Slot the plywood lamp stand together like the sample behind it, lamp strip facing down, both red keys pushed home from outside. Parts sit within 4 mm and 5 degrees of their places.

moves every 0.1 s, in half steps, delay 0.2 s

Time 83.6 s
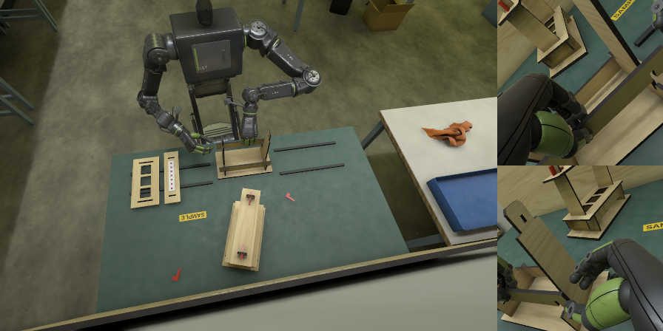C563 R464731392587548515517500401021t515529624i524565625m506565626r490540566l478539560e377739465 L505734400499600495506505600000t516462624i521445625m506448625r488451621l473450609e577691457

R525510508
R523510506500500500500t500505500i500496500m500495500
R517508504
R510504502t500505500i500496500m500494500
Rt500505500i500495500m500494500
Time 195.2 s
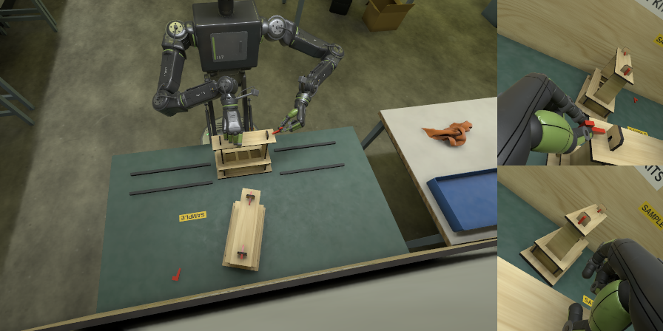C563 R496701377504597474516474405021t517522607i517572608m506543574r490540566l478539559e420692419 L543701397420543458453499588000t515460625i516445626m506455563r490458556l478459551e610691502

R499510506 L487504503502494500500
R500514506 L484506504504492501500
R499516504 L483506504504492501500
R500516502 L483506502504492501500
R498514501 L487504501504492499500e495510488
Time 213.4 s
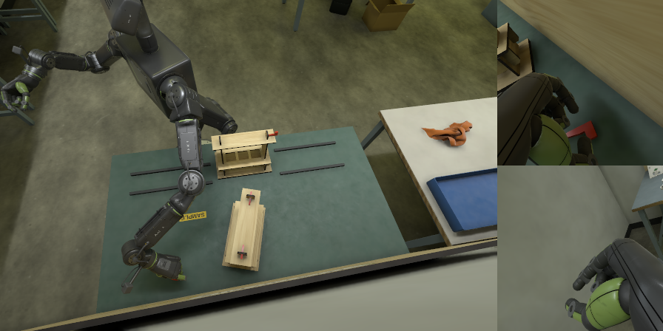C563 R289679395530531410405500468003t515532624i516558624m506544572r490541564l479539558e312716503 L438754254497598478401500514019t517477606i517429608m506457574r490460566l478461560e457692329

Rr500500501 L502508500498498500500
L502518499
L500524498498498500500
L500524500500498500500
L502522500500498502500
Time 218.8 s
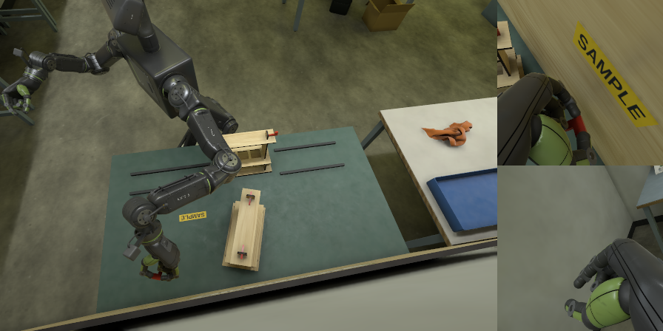C563 R293680391534531411406500465007t515531625i515562625m506544574r490540566l478539559e313716501 L446684253459569440409461517010t518471607i518436608m506457567r490458560l479460554e488671336

B471513552
B467515560
B464516566
B461517571
B458518576
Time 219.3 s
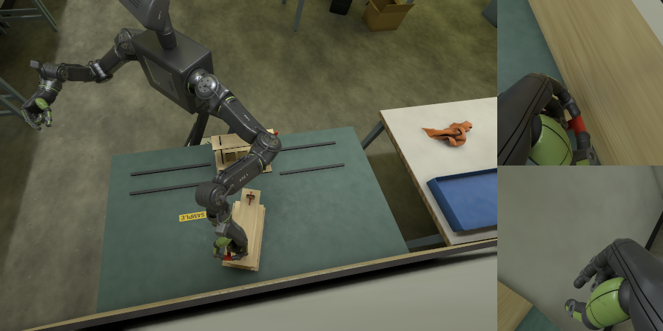C563 R322680375550531419415500448007t515531625i515562625m506544574r490540566l478539559e320715487 L499684268471569434408461499010t518471607i518436608m506457567r490458560l479460554e522671355

B456519579
B455519581
B454519582
B454519583
B455518581
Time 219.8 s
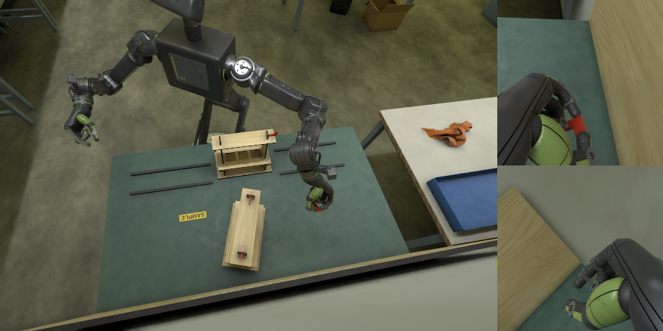C563 R377679360573531439436500423007t515531625i515562625m506544574r490540566l478539559e341715464 L579685314493569428413461470010t518471607i518436608m506457567r490458560l479460554e575671409

B456518579
B458518575
B460517572
B463516566
B467514560
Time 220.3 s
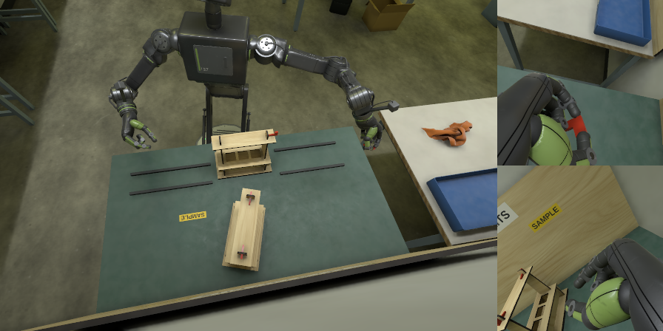C563 R423679361586531460458500409007t515531625i515562625m506544574r490540566l478539559e359715454 L629684370512569429424461449010t518471607i518436608m506457567r490458560l479460554e600671454

B471513552
B476511545
B480509536
B485507528
B490505518
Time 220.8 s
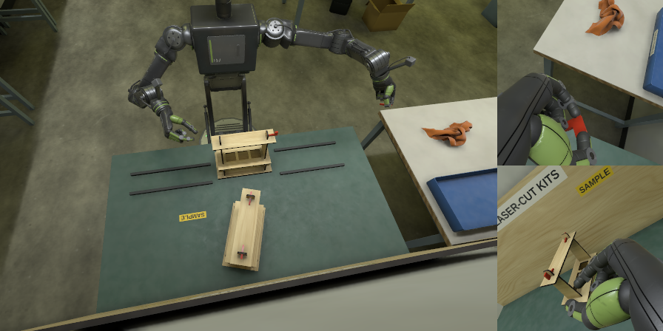C563 R459679371593531479478500402007t515531625i515562625m506544574r490540566l478539559e379715447 L659684424527569433436461434010t518471607i518436608m506457567r490458560l479460554e613671505

B495502509
hold
hold
hold
hold
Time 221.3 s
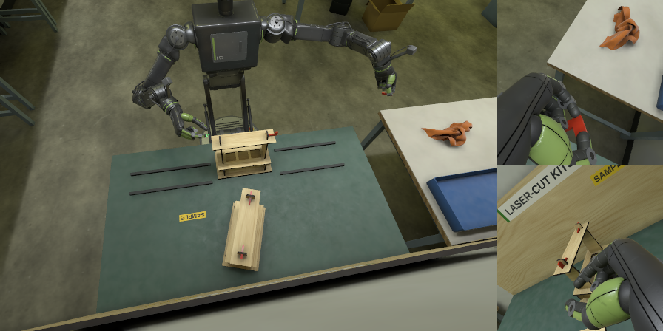C563 R464679374593531482481500402007t515531625i515562625m506544574r490540566l478539559e382716447 L662684433530569434439461431010t518471607i518436608m506457567r490458560l479460554e614671513

hold
hold
hold
hold
R500498502496498501500t500501500i500499500 L486496498500504500500
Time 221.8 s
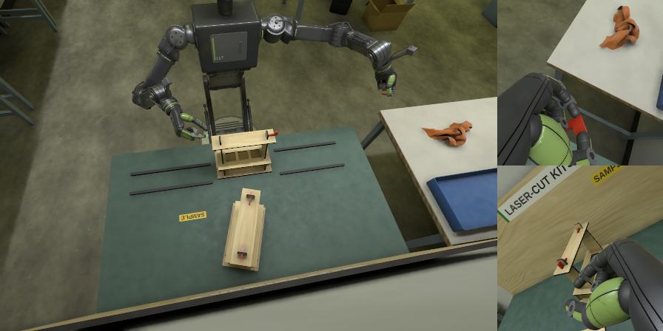C563 R465679374593531482481500402007t515531625i515562625m506544574r490540566l478539559e382716447 L663684433530569434439461431010t518471607i518436608m506457567r490458560l479460554e614671513

R505498503491494502500 L472498495500510500500
R513498507487488503500 L451498489501518502500
R518500509481482503500 L430498484501528502500
R522500510474480506500i500501500 L412498479501534502500
R526500511472478505500 L403500477501538504500
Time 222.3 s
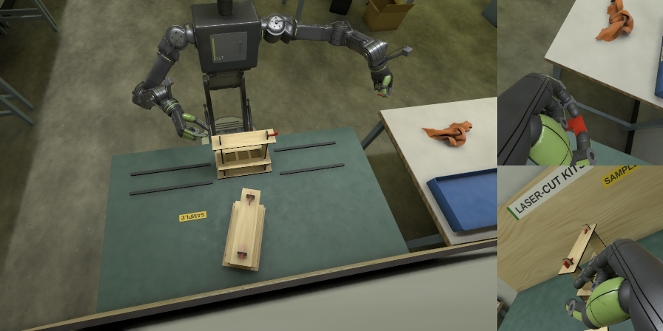C563 R468680375594532487490490401006t515532625i515561625m506544574r490540566l478539559e382716447 L653685430520570431431461440010t518471607i518436608m506457567r490458560l479460554e614671516

R528498511472476505500 L401500475503540505500
R528498511471476507500 L402500473503540505500
R528498511469476507500 L400500472503538505500
R530500512470476505500 L399500474501538504500
R528498511470476505500 L401498475501540504500
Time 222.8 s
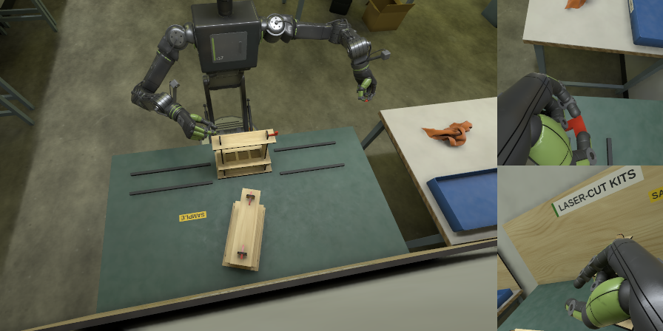C563 R475680377594535497510467406006t515532625i516562625m506544574r490540566l478539559e382715446 L629686423496572430417459463010t518471607i518436608m506457567r490458560l479460554e614670517

R528498513469476507500 L400500472503540505500
R529498514469476507500 L400500472503540505500e499512465
R530500512471476507500 L400500472501540504500
R528498511469476507500 L400500472501540504500
R528498511469476507500 L400500472503540503500
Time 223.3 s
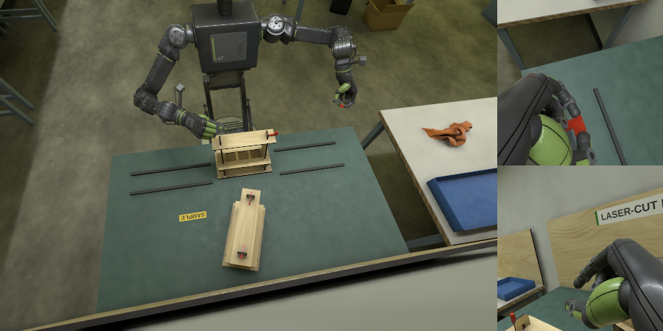C563 R484680381591541509533442425006t515532625i516562625m506544574r490540566l478539559e388714441 L599687415466572440410456497010t518471607i518436608m506457567r490458560l479460554e613674508

R530498512469476507500 L400500472503538503500
R530498512471476507500 L398500472501538504500
R530498512471476507500 L398500472501540504500
R532502512474478506500 L398502472501540504500
R534508513478484505500 L398502472503538505500
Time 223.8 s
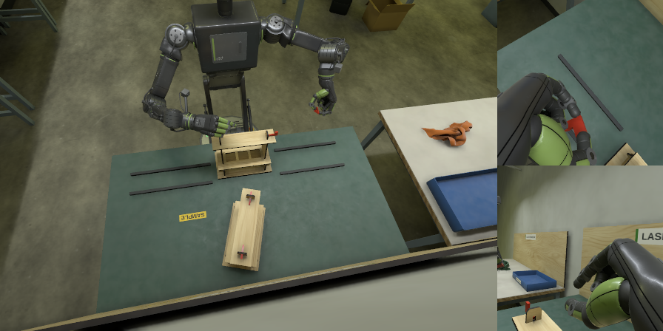C563 R492680384585550516551428453006t515532625i516562625m506544574r490540566l478539559e399715435 L571688407445572458417452528010t518471607i518436608m506457567r490458560l479460554e609680491

R534512513485488502500 L398500470503538505500
R526510511491494502500 L398500470501540502500
R519508507 L398500472501540502500
R507504504 L395502473501538504500e453506432
L396502471501538504500e452500436
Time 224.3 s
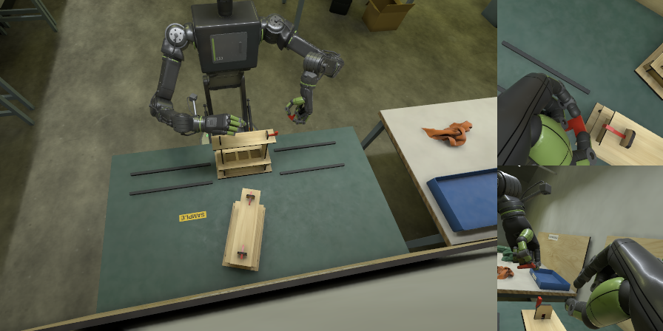C563 R500683386582554518557425467006t515532625i516562625m506544574r490540566l478539559e405716432 L547689400432571480432449552010t518471607i518436608m506457567r490458560l479460554e602683475

L396502471501538502500e445500434
L398502472501538502500
L406502474503534505500
L419500477501530504500
L442500485500522502500
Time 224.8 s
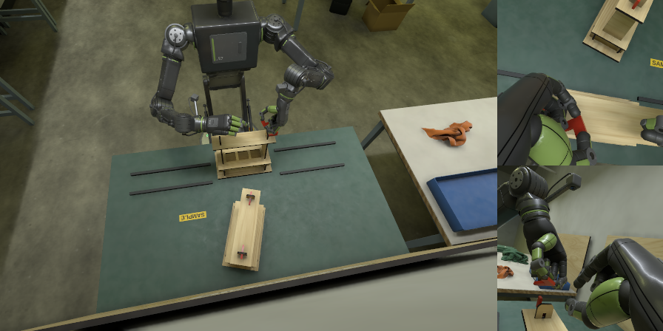C563 R501684386582554518557425467006t515532625i516562625m506544574r490540566l478539559e406716432 L517690392427567510458444572010t518471607i518436608m506457567r490458560l479460554e585683454

L465500493500514502500
L484498498
hold
hold
R501498502
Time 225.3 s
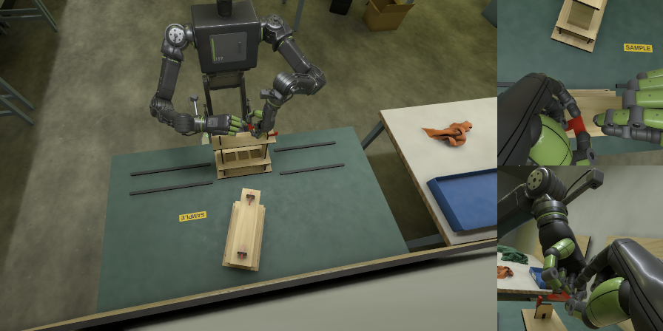C563 R500684386582554518557425467006t515532625i516562625m506544574r490540566l478539559e406716432 L508690390427566519468444576010t518471607i518436608m506457567r490458560l479460554e578683449

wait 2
L501498504
R503498505 L503498505
hold
L501498502
hold
